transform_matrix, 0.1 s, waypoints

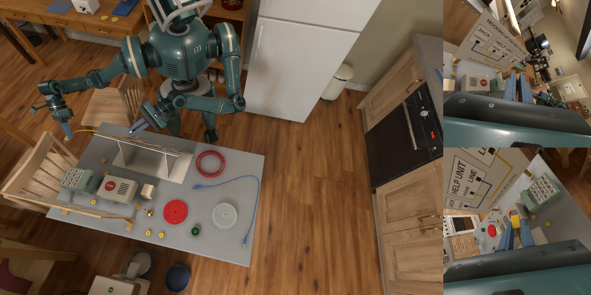R 273 -580 294, 66 -4 -75, -63 -57 -52, 15. L 433 -270 444, 32 -91 -24, -63 -40 67, 7. Base. Camera 955 -97 1151, -45 17 -88, 28 96 4
right matrix: 0.413 -0.630 0.658 0.273 -0.818 -0.574 -0.037 -0.580 0.401 -0.523 -0.752 0.294; gripper: 0.015
left matrix: 0.708 -0.628 0.323 0.433 0.064 -0.399 -0.915 -0.270 0.704 0.668 -0.242 0.444; gripper: 0.007
base: 0.000 0.000 0.000

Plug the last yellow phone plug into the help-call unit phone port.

right matrix: 0.451 -0.620 0.643 0.259 -0.741 -0.661 -0.118 -0.591 0.498 -0.423 -0.757 0.269; gripper: 0.000
left matrix: 0.705 -0.630 0.325 0.431 0.067 -0.397 -0.915 -0.285 0.706 0.667 -0.237 0.442; gripper: 0.000
